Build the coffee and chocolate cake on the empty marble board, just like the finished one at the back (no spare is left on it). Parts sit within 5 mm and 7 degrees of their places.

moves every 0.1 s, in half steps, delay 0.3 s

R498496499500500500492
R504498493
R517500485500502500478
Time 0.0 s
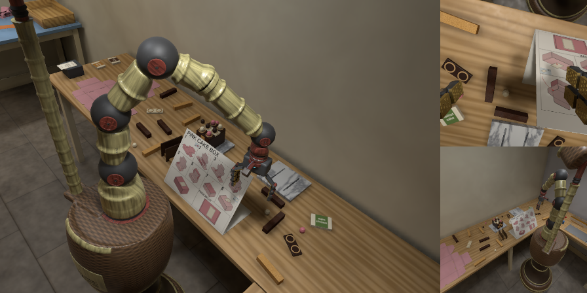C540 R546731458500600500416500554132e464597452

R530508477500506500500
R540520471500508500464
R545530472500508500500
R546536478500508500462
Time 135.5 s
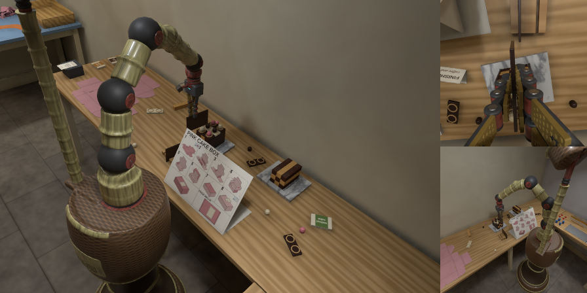C540 R489736589503600497439504579005e448608513

R617510480497498493500
R613522475497498493500
R611530471499498494500
R609534467499496494500
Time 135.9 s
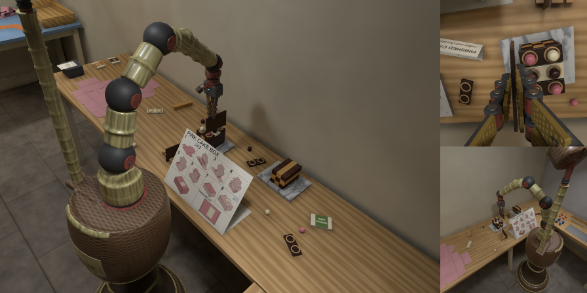C540 R512736588506600496437507578005e458612516

R606536460499496494500
R603538457497496493500
R601536453
R598538451499498494500
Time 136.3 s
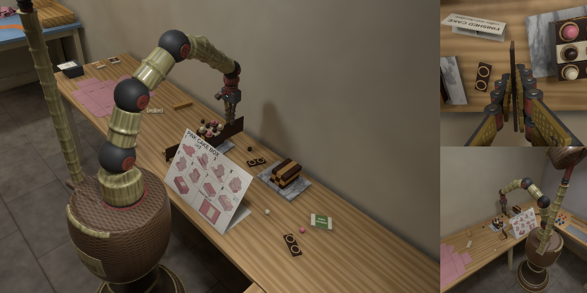C540 R535742583508599494436510577005e470619518

R595536447499498494500
R595536444497496493500
R593536439497496493500
R590538436
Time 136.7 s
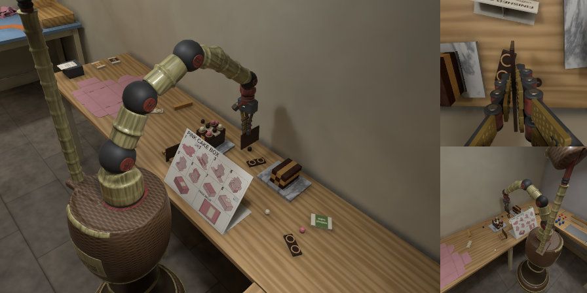C540 R553749575511599493435512575005e482627517

R583542437499498494500
R574548440499498494500
R552552452
R529548469
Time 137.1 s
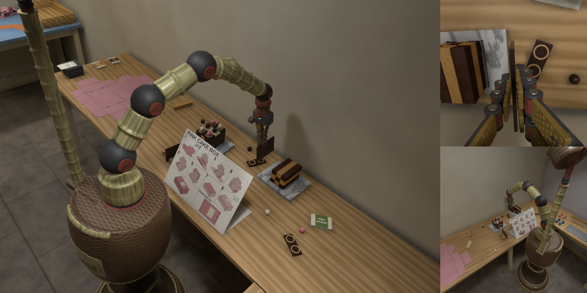C540 R575758562514599491434516574005e493635514

R510534485
R500516496
R498502499
hold
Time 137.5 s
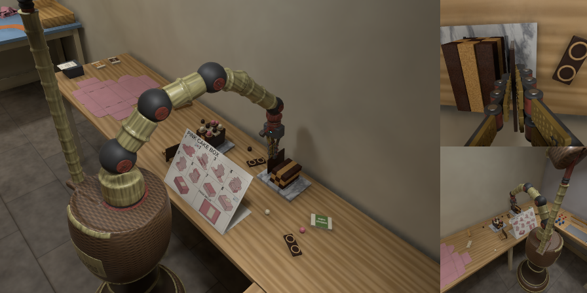C540 R587768552515598491434517573005e501643511

hold
hold
hold
hold
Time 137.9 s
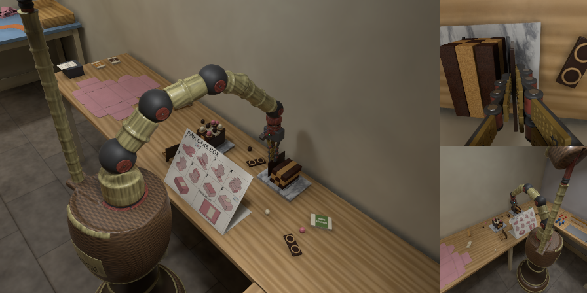C540 R588771551516598491434518573005e502644511

R496494500
R493494500
R493494500
R493494500
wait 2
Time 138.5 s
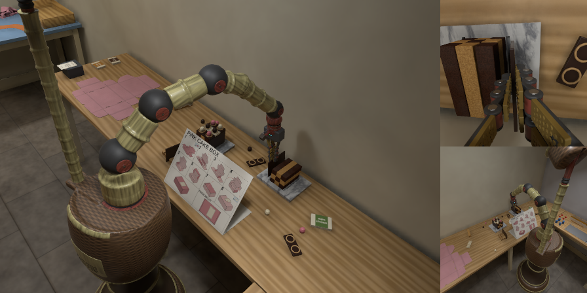C540 R588771551516598491434518573005e502644511

hold
R499496497
R500498496498500499500
R502500494
R503502492
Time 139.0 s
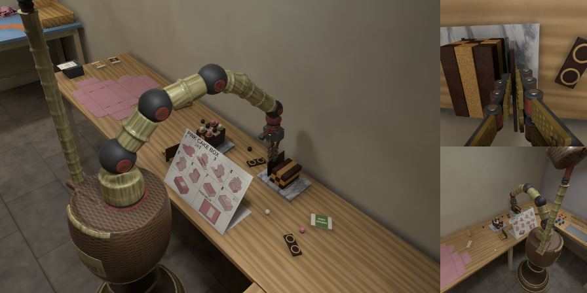C540 R587771551516598491434518573005e502644511

R503500492
R503500492
R502500494
R502502494
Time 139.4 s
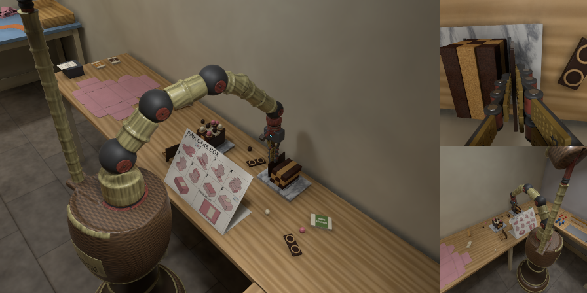C540 R588772550516598490434518573005e502645511

R500502496
R498502496
R497502498
R496500500
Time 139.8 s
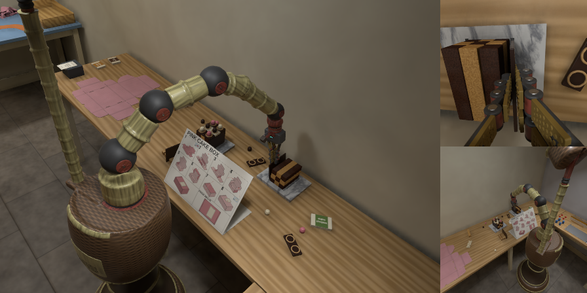C540 R589773549516598490434518573005e503646511

hold
R496496502
R494498501
R494498501
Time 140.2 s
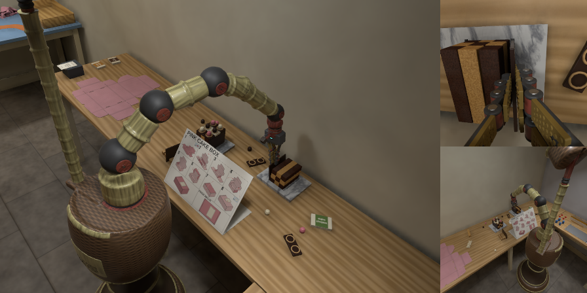C540 R589774549516598490434518573005e503646511

R494498498
R493498496
R493498493
R491498492
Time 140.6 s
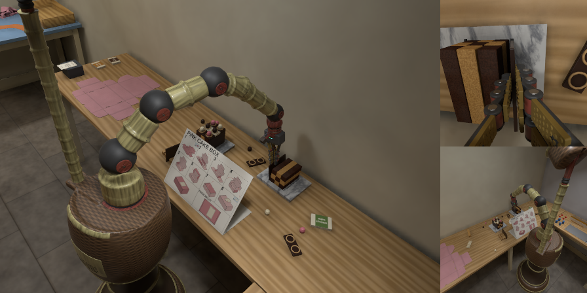C540 R589774549516598490434519573005e503646511

R494496494499500502500
R497498498498500503500
R500500500494500506500
R502502501493502507500
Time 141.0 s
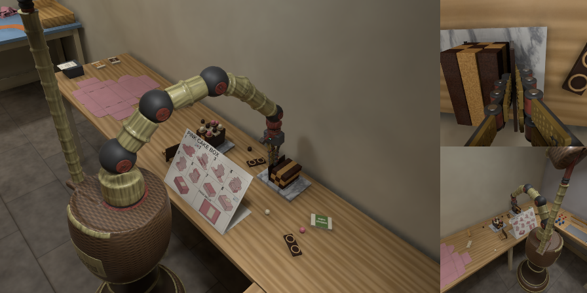C540 R588775548517598490434518573005e503646511

R502502501
R502500501
hold
hold
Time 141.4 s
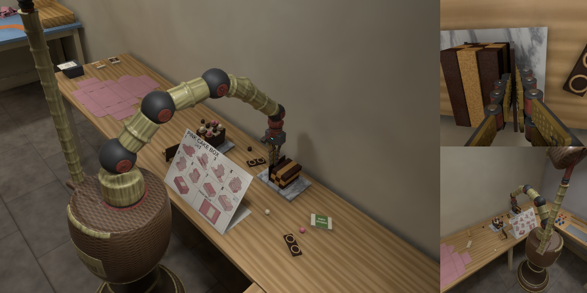C540 R589775549513598487434518573005e504648512

hold
hold
hold
hold
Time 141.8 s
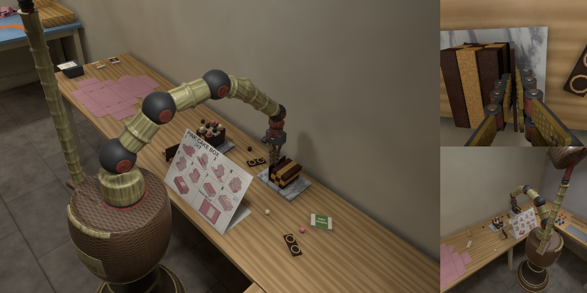C540 R590776549512598487434518573005e505650512

R500494500
hold
hold
hold
R496496500
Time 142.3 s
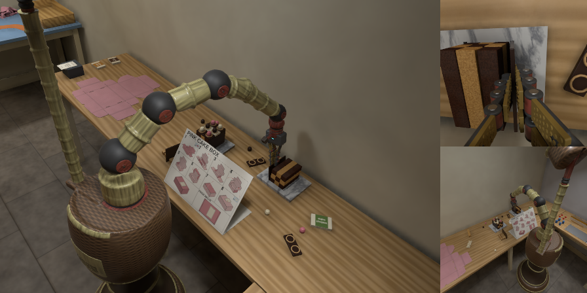C540 R590776549512598487434518573005e505650512

R494496501498500499510
R494496501498500499507
hold
hold
hold
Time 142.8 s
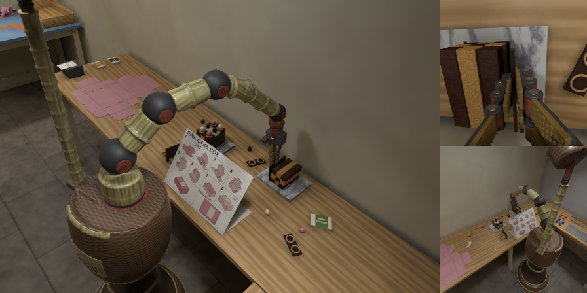C540 R590776549512598487434518573005e505650513

hold
R496494500
R495478504
R492462509
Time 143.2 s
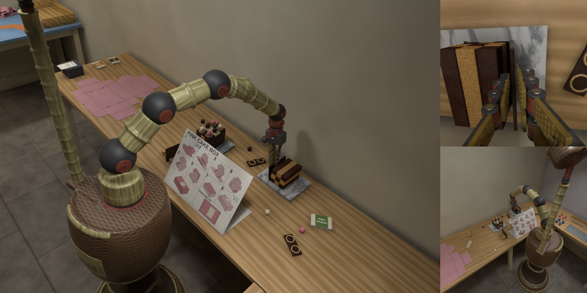C540 R590776549513598486434519573013e505650513

R490464527
R489484540
R493510545
R497522534
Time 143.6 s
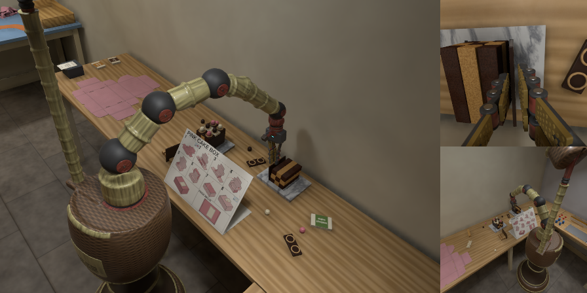C540 R589772550513598486434519573013e504648513

R502526511
R508518491
R510506480
R512498481
